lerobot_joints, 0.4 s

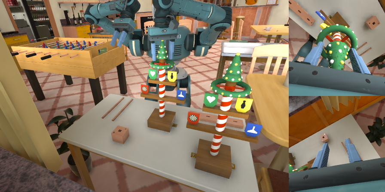R joints 147 45 -106 120 96 -100 -86, 411 -225 406, 56 -31 -77, -49 -87 0, 40. L joints 119 7 -91 65 -65 105 -98, 477 2 362, 0 0 -100, 35 -94 0, 64. Torso joints 282. Base. Camera 1142 64 550, -85 -19 -49, -19 98 -5
{"right_j1.pos": 146.7, "right_j2.pos": 45.4, "right_j3.pos": -105.8, "right_j4.pos": 119.5, "right_j5.pos": 96.2, "right_j6.pos": -99.6, "right_j7.pos": -85.5, "right_grip.pos": 36, "left_j1.pos": 118.9, "left_j2.pos": 6.7, "left_j3.pos": -90.7, "left_j4.pos": 64.7, "left_j5.pos": -64.7, "left_j6.pos": 104.5, "left_j7.pos": -98.5, "left_grip.pos": 58, "t1.pos": 282.3, "forward.pos": 0.0, "left.pos": 0.0, "turn_left.pos": 0.0}

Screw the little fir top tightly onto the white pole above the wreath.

{"right_j1.pos": 146.7, "right_j2.pos": 45.4, "right_j3.pos": -105.8, "right_j4.pos": 119.5, "right_j5.pos": 96.3, "right_j6.pos": -99.6, "right_j7.pos": -85.5, "right_grip.pos": 36, "left_j1.pos": 123.8, "left_j2.pos": 5.3, "left_j3.pos": -92.7, "left_j4.pos": 62.4, "left_j5.pos": -59.8, "left_j6.pos": 105.7, "left_j7.pos": -99.1, "left_grip.pos": 58, "t1.pos": 282.1, "forward.pos": 0.0, "left.pos": 0.1, "turn_left.pos": 0.0}
